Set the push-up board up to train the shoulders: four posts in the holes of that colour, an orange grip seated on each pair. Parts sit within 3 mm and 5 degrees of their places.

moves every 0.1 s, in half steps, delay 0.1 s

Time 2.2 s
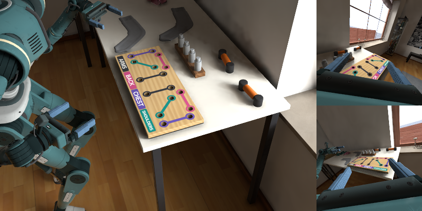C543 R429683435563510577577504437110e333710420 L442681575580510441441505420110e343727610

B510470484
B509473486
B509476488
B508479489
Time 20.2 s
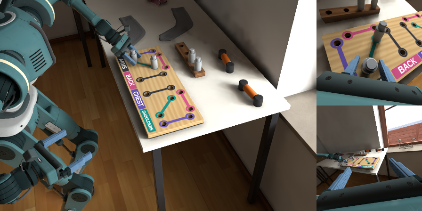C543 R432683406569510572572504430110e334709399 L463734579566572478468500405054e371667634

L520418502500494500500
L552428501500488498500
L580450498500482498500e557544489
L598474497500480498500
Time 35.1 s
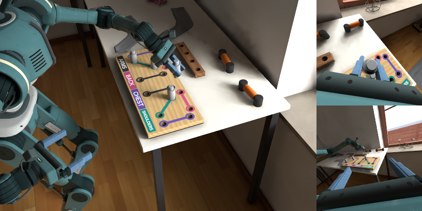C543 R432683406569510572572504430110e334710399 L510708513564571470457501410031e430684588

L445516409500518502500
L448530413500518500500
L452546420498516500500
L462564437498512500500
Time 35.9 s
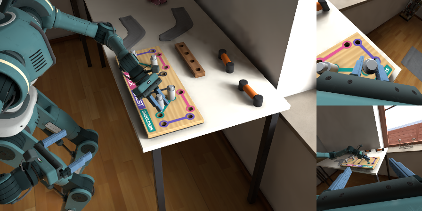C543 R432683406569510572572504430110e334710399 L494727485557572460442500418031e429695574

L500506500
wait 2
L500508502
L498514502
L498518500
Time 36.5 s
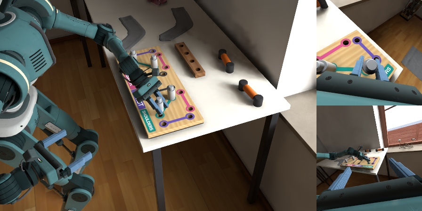C543 R432683406569510572572504430110e334710399 L493729485557572460442500418031e429697574

L498518500
L500518500
L500520500
L500518500
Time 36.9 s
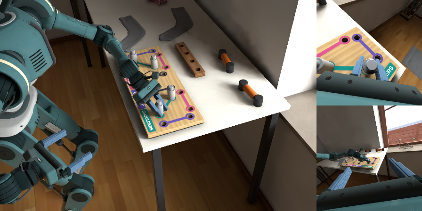C543 R432683406569510572572504430110e334710399 L493733485557572460442500418031e427698574

L498514500
hold
hold
L500506500500500502523
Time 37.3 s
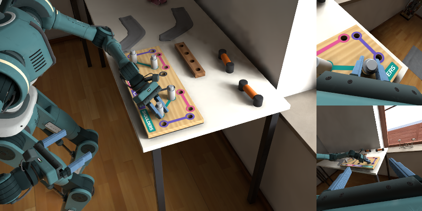C543 R432683406569510572572504430110e334710399 L493736485557572460442500418031e427699574

hold
hold
hold
hold
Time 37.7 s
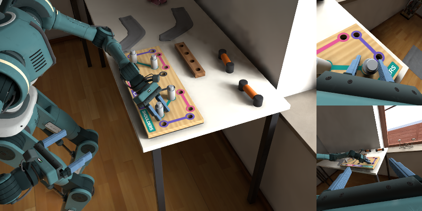C543 R432683406569510572572504430110e334710399 L493736485557572460442500418053e427700574

hold
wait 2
L496478502
L493456507e509478515
L489432509
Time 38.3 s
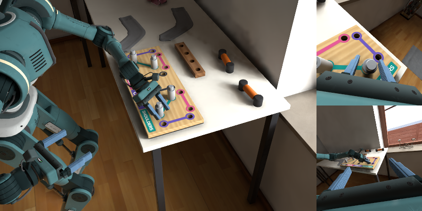C543 R432683406569510572572504430110e334710399 L493733486557572460442500418054e427699574

L487418509
L485412509
L487418509
L491436509
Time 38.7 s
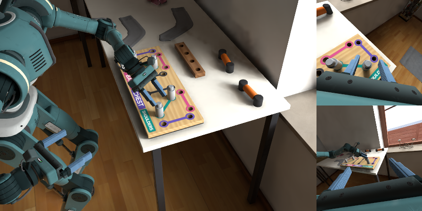C543 R432683406569510572572504430110e334710399 L489716488557572460442500418054e430692578

L495456507
L496478502
hold
hold
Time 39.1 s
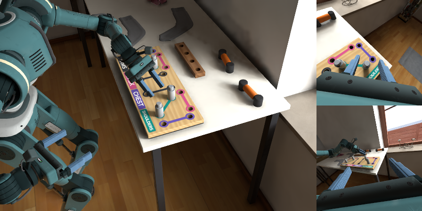C543 R432683406569510572572504430110e334710399 L488707489557572460442500418054e432688579

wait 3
L500502500
hold
L500502500
hold
hold
B501500500
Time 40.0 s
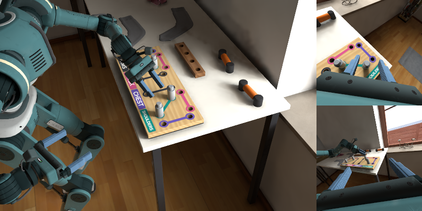C543 R432683406569510572572504430110e334710399 L488708489556572460442500418054e432688579

B507502498
B519506496
B533509493
B545512490
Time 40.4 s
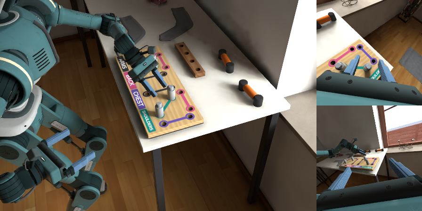C543 R436683407570510571571504430110e337709401 L493707489556572459442500419054e436688580

B553514488
B557515487
B557514487
B554514488
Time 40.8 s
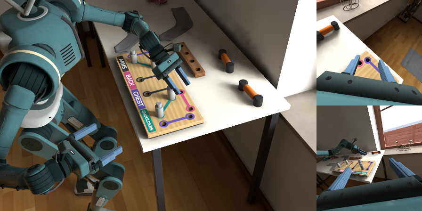C543 R456683411572510569568504427110e355710408 L516708491555572457439500421054e460688583

B547512489
B536509491
B523506495
B510503498
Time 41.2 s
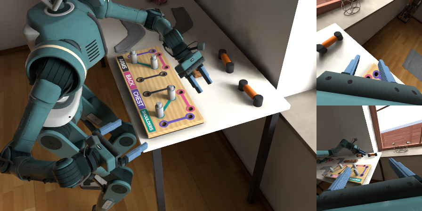C543 R472683414574510566566504425110e373709414 L535708492553572455436500423054e484688586

hold
hold
hold
hold
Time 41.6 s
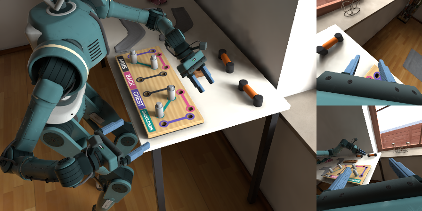C543 R473683414574510566566504425110e375709414 L535708492553572455436500423054e487688586

hold
hold
L517508512504506496500
L537518529509510493500
L556526543515516489500
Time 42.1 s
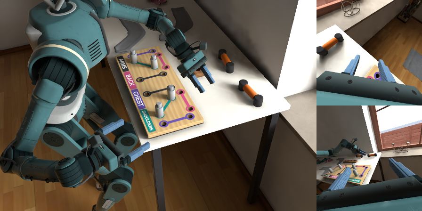C543 R473683414574510566566504425110e375709414 L537708493553572455435501424054e486688587

L569532552519520484500
L576536559519524484500
L578536561519524484500
L580534563520524482500
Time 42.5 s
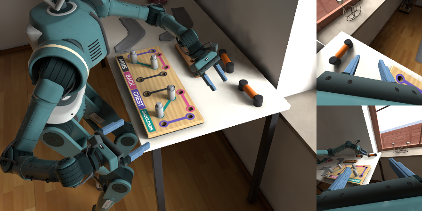C543 R473683414574510566566504425110e375710415 L551715503554572457425517436054e486685593

L578536561520524482500
L574534557518522482500
L569532554519520484500
L554524539515516489500
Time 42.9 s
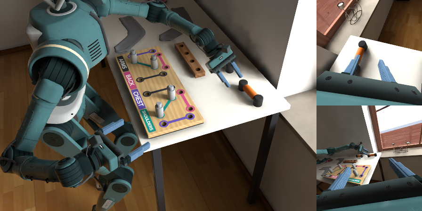C543 R473683414574510566566504425110e375710415 L568723517556571457419536453054e486683595

L535516527509512491500
L515508513506506495500
L504502504
hold
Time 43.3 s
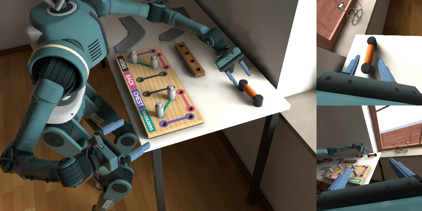C543 R473683414574510566566504425110e375710415 L577727523557571458418544464054e487682593

hold
hold
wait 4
L509516491500500500487
L522532482
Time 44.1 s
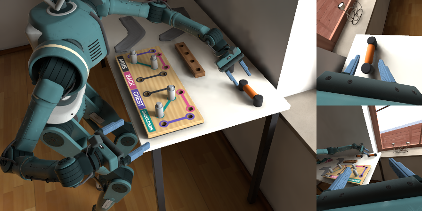C543 R473683414574510566566504425110e375710415 L577727523557571458418544464054e487682593

L530544475
L534548475
L528542479
L523530486
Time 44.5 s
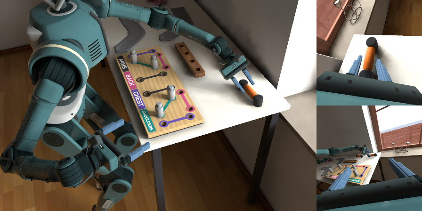C543 R473683414574510566566504425110e375710415 L583735518556571458418544464041e489685581

L513514493
L504504498
hold
L500500500500500498460
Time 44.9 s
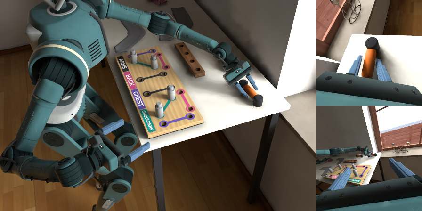C543 R473683414574510566566504425110e375709415 L586740516556571458418544464041e490685573

hold
hold
hold
hold
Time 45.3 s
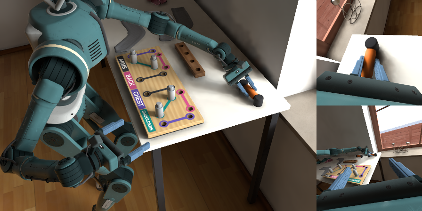C543 R473683414574510566566504425110e375710415 L586740516557570458418545464030e489686574

hold
L498478500
L496456500
L488432497500504500500
L473420494500508502500
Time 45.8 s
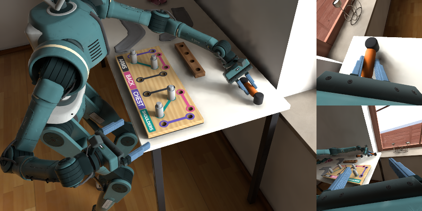C543 R473683414574510566566504425110e375710415 L585735516557570458418545464030e490684577

L453420490500512502500
L432430486500518500500
L418444484498524500500
L408458481498526502500
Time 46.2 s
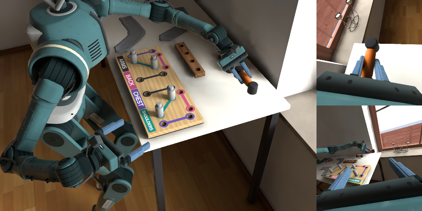C543 R473683414574510566566504425110e375710415 L576718514553571453415545472030e490678589

L402470479500528502500
L397478478500530500500
L395488478498530500500
L396494480498530502500
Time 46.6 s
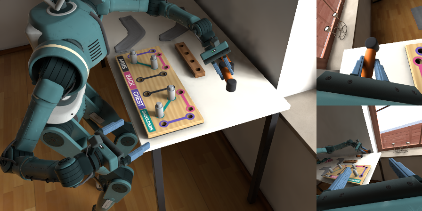C543 R473683414574510566566504425110e375710415 L555711510542571443411545489030e486677600

L394498480500530502500
L395498478500530500500
L395500478498530502500
L394500480498530502500
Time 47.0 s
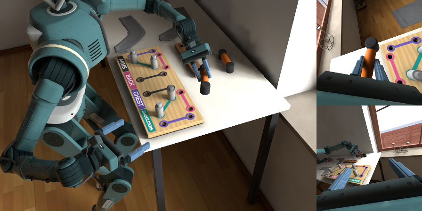C543 R473683414574510566566504425110e375710415 L532710506529571436411545509030e482678607

L394500482500528500500
L396500482500528500500e493500511
L404504483500528502500e496500504
L414508484498526502500e494506505
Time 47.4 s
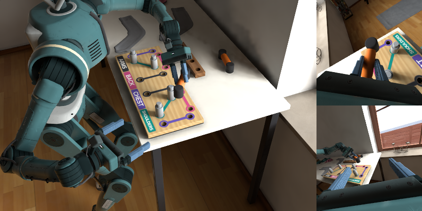C543 R473683414574510566566504425110e375710414 L509710502515571431415545528030e479679611

L439516488498518502500
L463520493500510500500
L484512498
hold
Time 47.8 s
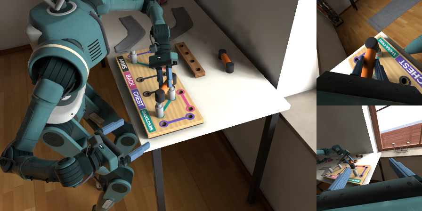C543 R473683414574510566566504425110e375709415 L495713499504570429419544539030e478681611

L500500500
hold
L500502500
L502508498
L502514496500500498500
L502518496
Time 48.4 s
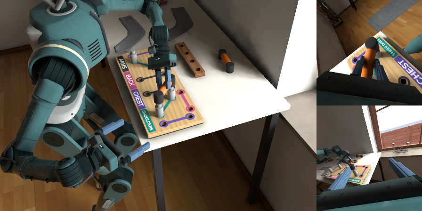C543 R473683414574510566566504425110e375709415 L495715499504571429419544539030e478682611

L500518500
L500518500
L500520500
L500516500
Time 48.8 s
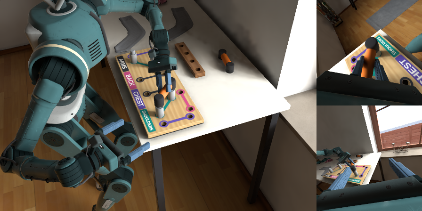C543 R473683414574510566566504425110e375709415 L495719498505571429420545539030e477684611

L500512500
hold
L500506502
hold
